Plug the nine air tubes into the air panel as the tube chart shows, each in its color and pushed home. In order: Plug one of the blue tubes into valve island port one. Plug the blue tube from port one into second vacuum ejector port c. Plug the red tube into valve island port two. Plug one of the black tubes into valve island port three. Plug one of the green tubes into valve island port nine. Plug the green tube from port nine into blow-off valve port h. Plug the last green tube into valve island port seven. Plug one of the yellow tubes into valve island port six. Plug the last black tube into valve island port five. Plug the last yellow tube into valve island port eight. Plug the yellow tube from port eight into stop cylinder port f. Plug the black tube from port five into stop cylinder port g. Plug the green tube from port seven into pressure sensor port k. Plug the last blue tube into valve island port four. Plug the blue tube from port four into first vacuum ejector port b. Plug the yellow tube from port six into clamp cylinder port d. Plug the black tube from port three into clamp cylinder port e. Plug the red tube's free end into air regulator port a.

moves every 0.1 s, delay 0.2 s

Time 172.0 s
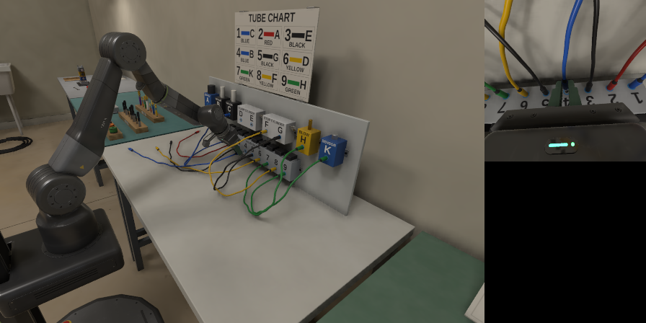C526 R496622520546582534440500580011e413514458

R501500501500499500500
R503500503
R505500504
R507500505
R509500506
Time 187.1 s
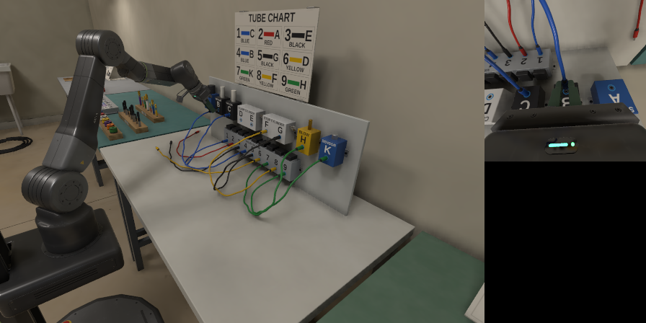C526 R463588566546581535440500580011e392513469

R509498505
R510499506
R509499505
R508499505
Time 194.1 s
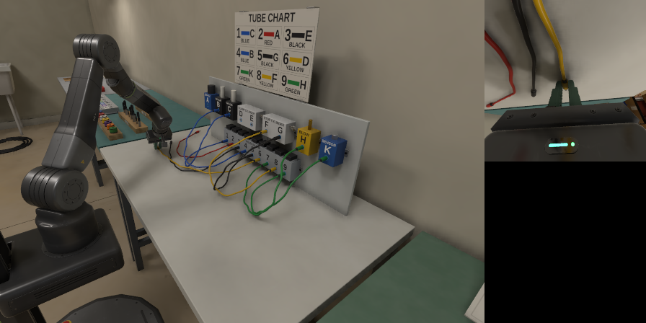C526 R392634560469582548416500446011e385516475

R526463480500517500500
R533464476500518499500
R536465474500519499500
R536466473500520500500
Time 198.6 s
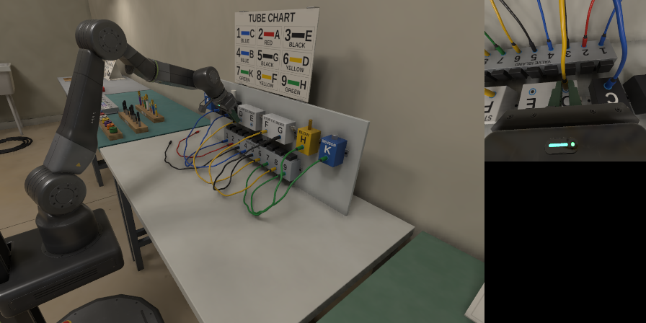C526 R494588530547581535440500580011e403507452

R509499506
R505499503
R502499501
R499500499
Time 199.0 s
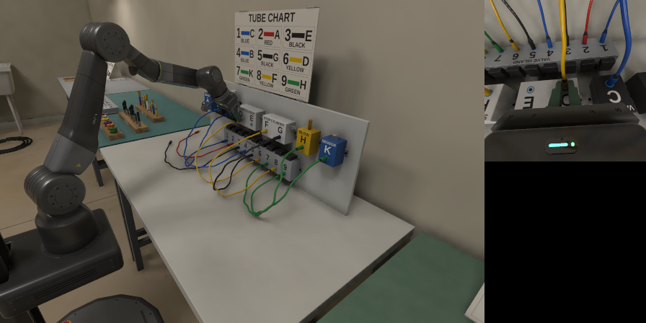C526 R495588532546582535440500580011e404508454

R499500498
hold
hold
R499500499500500500511
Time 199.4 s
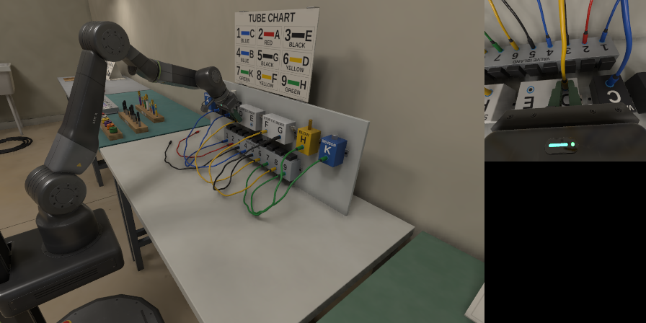C526 R495588532548580536440500580011e404508453

hold
hold
hold
R497495497500499500500
R493490494500497500500
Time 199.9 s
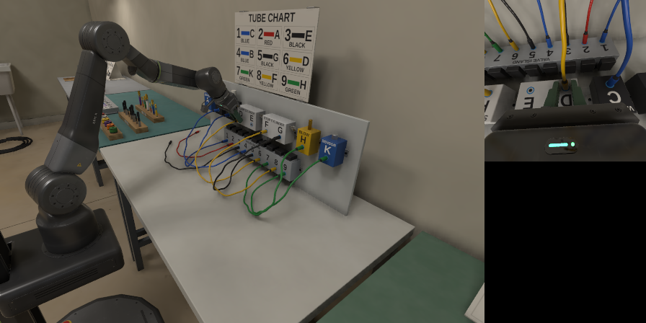C526 R495588531547580536440500580022e404508453

R485485493500494500500
R475481495500490500500
R466484502500488500500
R459492513500487500500
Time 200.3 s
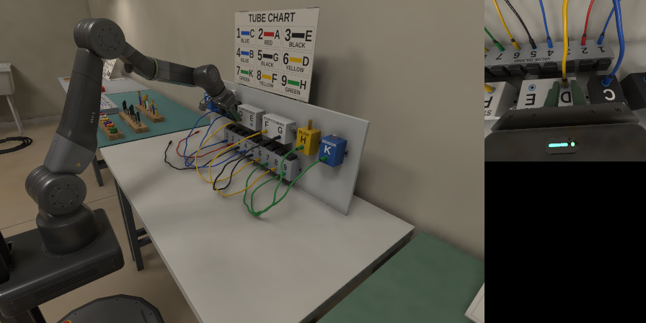C526 R492585530546580538436500577022e401505450

R455500523500486501500
R453504529500486501500
R452506531500486500500
R452506531500486500500
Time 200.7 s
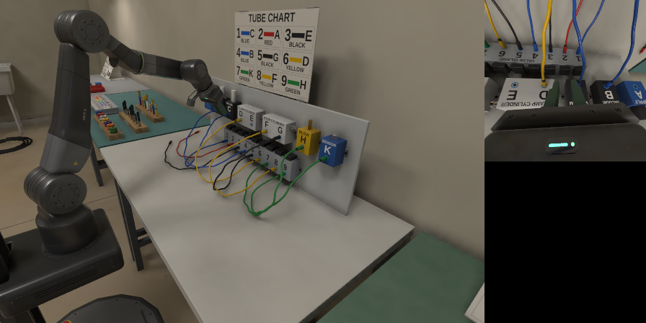C526 R475581535537581546422500563022e393502445

R452506530500487501500
R452506530500487501500
R452506530500486500500
R452506530500486500500
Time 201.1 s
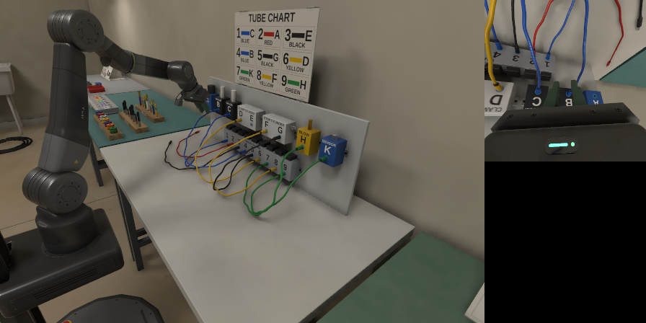C526 R457584547529581552412500548022e388502448

R454509529500487501500
R457513527500488501500
R460518524500489500500
R463522522500489500500
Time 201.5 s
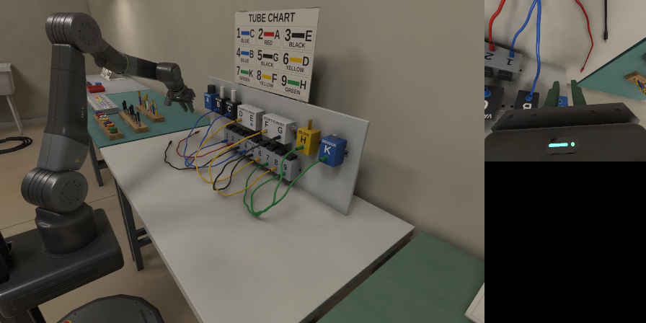C526 R434588562516581556404500528022e384503454

R467528520500490501500
R471533518500492501500
R474538515500493500500
R476542513500493500500
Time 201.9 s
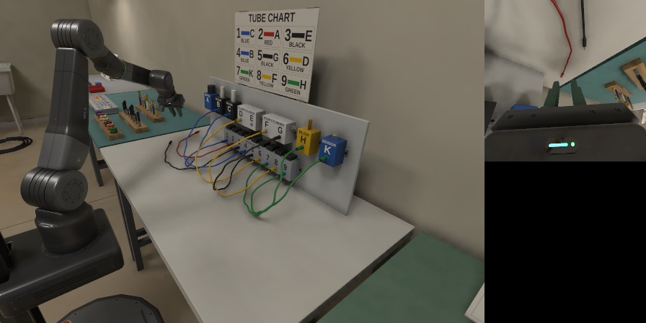C526 R417598572507582557401500512022e381507462

R480542511500494500500
R485540508501495500500
R488532505
R492521503500498500500
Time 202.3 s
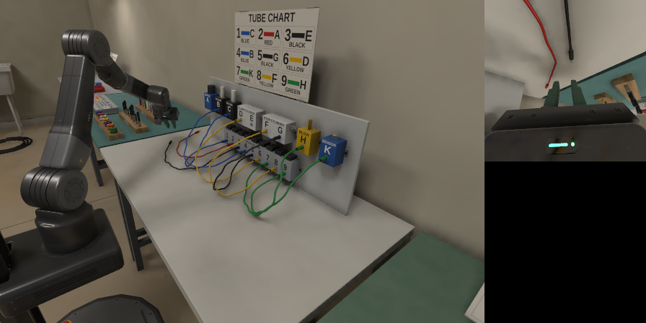C526 R407616578501582557400500502022e380514473

R496510501
R499503500
hold
hold
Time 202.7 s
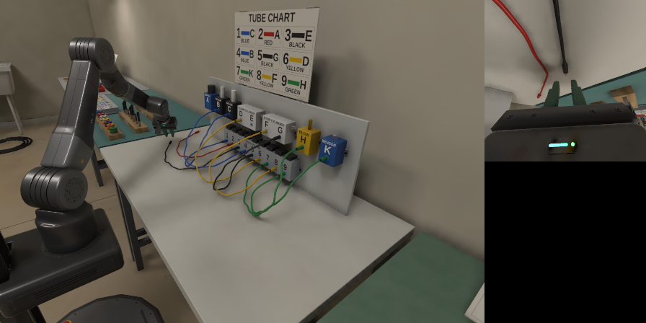C526 R403627580499582557400500498022e379519479

hold
hold
R500498498
R501498498
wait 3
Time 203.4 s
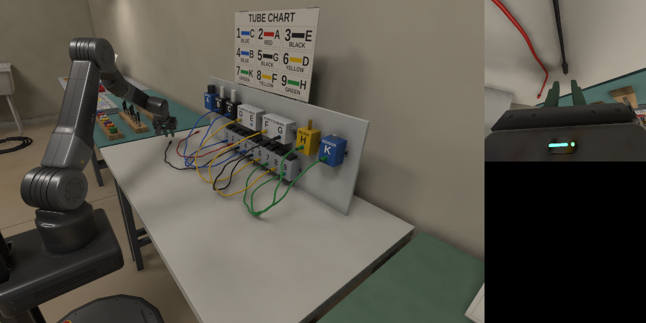C526 R403627580499582557400500498022e379519479

R499506498502500500500
R498513498503500500500
R498517498503500500500
R499518498
R500514498
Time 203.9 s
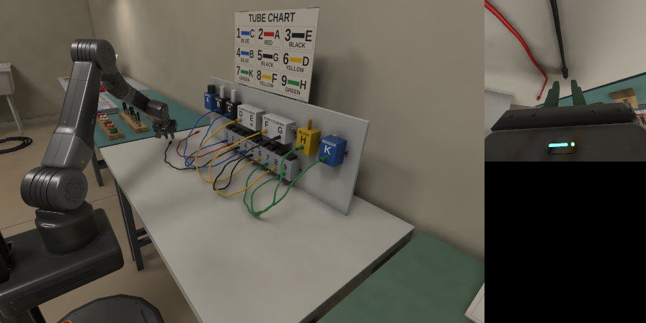C526 R403631580499580560400500498022e379520480

R500509499501500500500
R499503499
hold
hold
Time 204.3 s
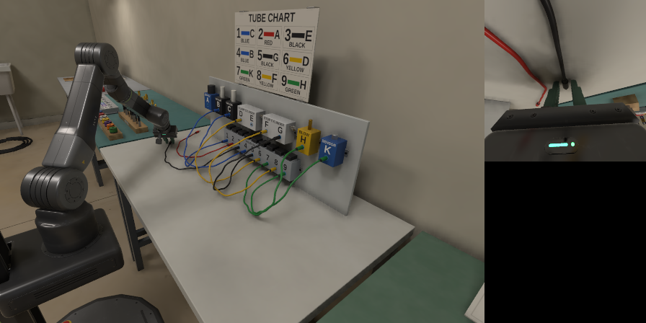C526 R403636580499579561400500498022e380523483

R500499499500500500478
hold
hold
hold
hold
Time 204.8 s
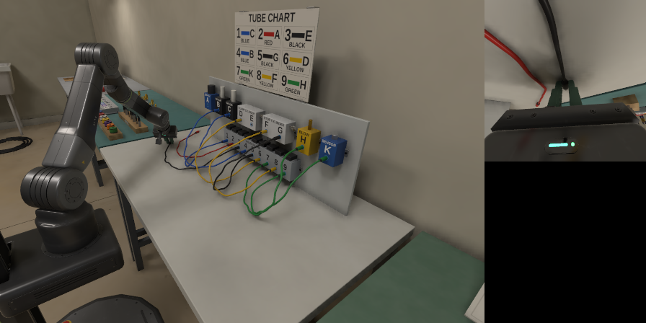C526 R403636580499579561400500498012e380523484

hold
R500490498500502500500
R501480497500505500500
R505469491500507500500
R509463483500508500500
R513458475500508500500
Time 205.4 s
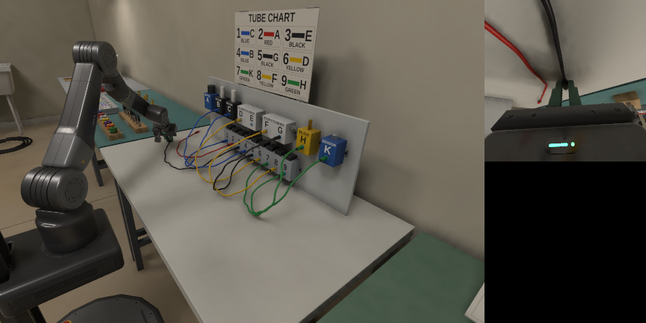C526 R403632580501579561400500502011e379521481

R515458468500508500500
R517458465499507500500
R518459465499507500500
R519461466500507500500
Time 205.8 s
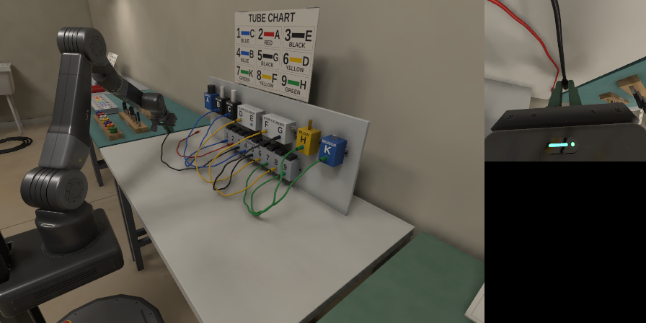C526 R408616570508579560401500514011e378510468

R521463466500507500500
R524467467499508500500
R528471467499508500500
R532476468499508500500
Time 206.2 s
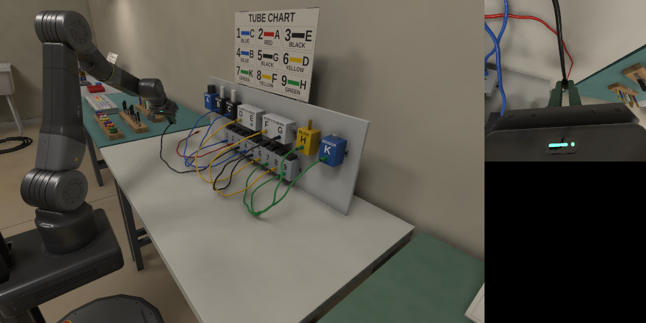C526 R417599556514580559403500524011e378501450

R535480469499508500500
R539485471499509500500
R543489472500509500500
R547494473500509500500
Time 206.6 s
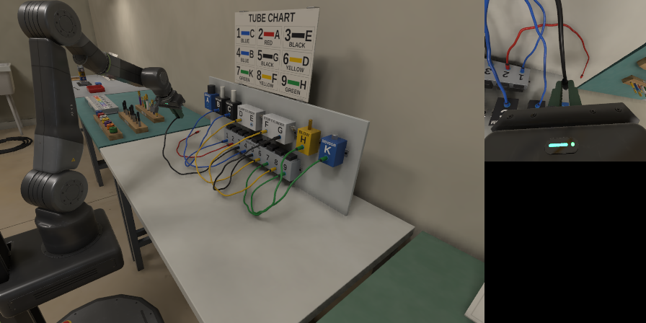C526 R431588542521580556406500535011e379497438

R549496473499509500500
R550498473499510500500
R550499473499510500500
R551500474499510500500
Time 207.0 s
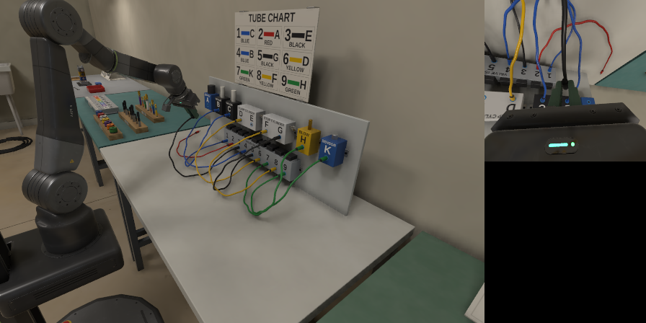C526 R451585531527581552412499548011e383497435

R551499474500509499500
R551499473500509499500
R549499474499510500500
R545501479499510500500
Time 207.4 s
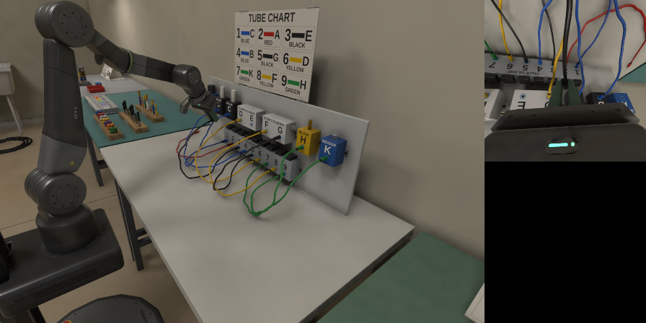C526 R473585520534581547420499560011e390498436

R541503485500511500500
R534505493500511500500
R525506501500511499500
R516505504500508499500
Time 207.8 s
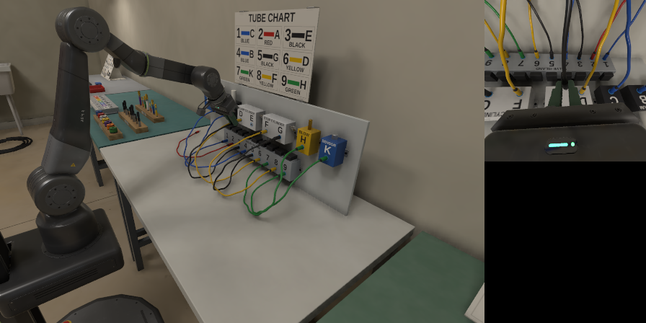C526 R494586511540582541430499571011e399501439

R508503504500505499500
R503500502500503499500
hold
hold
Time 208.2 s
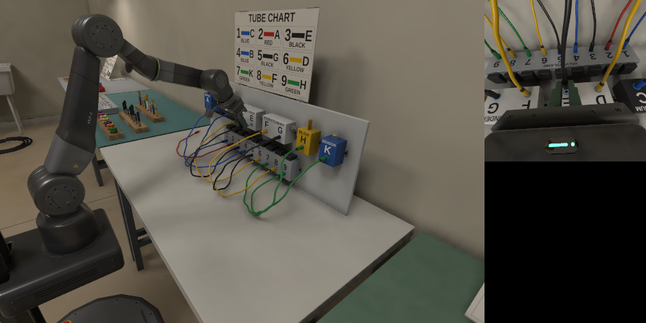C526 R502588512545582536439500579011e404504444

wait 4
R499500500
hold
hold
R499499499
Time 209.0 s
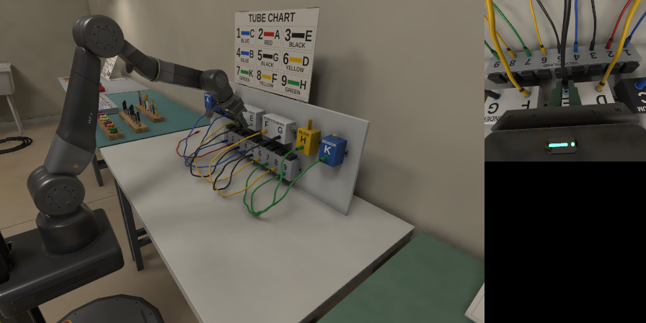C526 R502588513546582535440500580011e404504444

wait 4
R502499500502500498500
R505498502503500497500
R507499504502500497500
R508500505
R508499506
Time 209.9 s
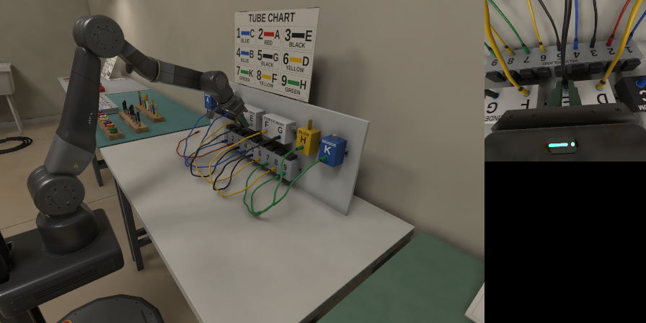C526 R503588514548579537440499580011e405504444

R510499506
R509499505
R509499506
R507499504
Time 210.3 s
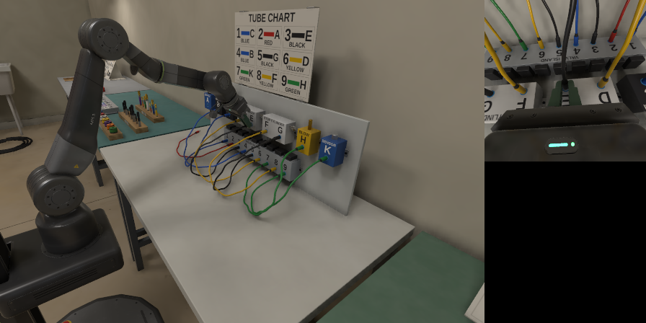C526 R506588516548580537439500580011e407506446

hold
R502499501
R500499499
R499499498
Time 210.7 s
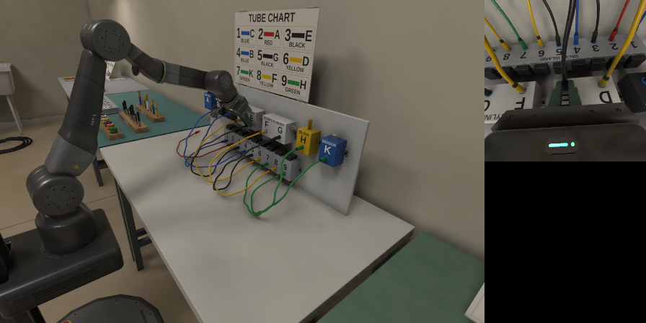C526 R507588516548580537440500580011e408507447

hold
hold
R499499498500500499511
hold
hold
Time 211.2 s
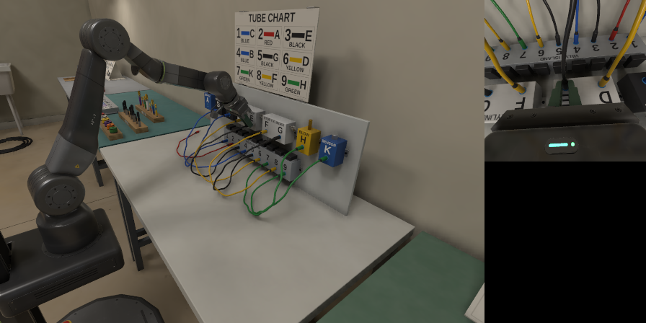C526 R507588516549579537440500580011e407506446

hold
hold
hold
R497496498500499500500
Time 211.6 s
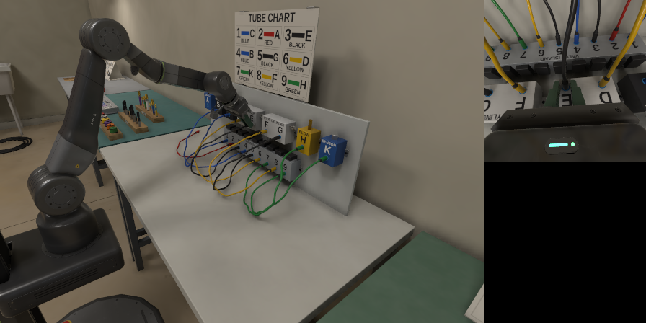C526 R507588516549579537439500580022e407506446

R493491496500497500500
R485485495500494500500
R476479497500492500500
R470479507500492500500
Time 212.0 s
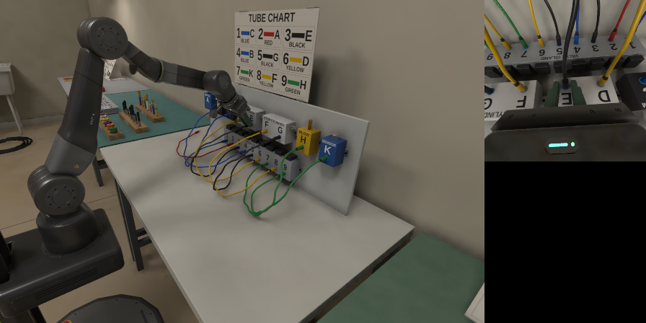C526 R506587515549579538439500579022e406505445

R466484521500493501500
R465489534500495501500
R464491540499496501500
R463492543499496501500
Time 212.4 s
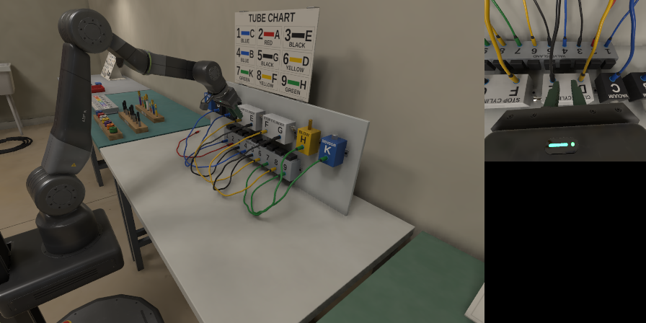C526 R493579518544579544429500571022e398501440

R463493543500496501500
R464495543500496500500
R465497542500496500500
R468501542500496501500
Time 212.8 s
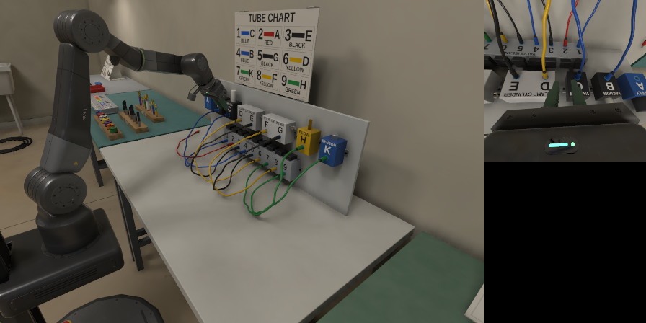C526 R478575537540580545426500567022e393502446

R470505541500497501500
R472510541500497500500
R473514541500496500500
R476519541500496501500
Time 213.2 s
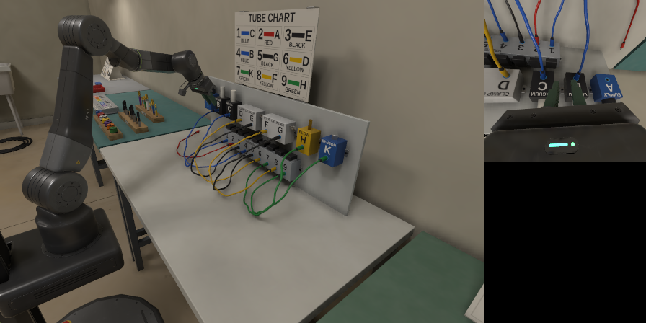C526 R463576555537580546422500563022e391505455

R478524540500497501500
R480529539500497500500
R482532539500497500500
R483533539500497500500
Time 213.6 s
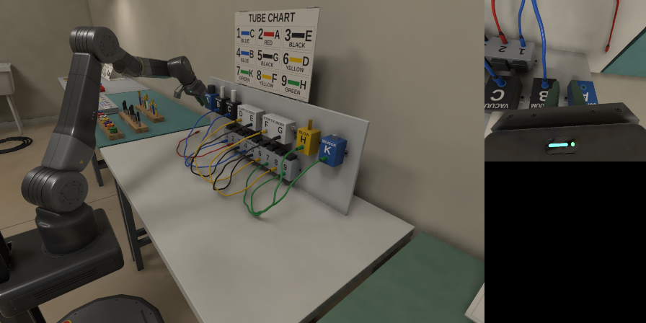C526 R452585574535581547419500559022e390512468

R484534539500497500500
R483535539501497501500
R483535539501497501500
R483534539500497500500
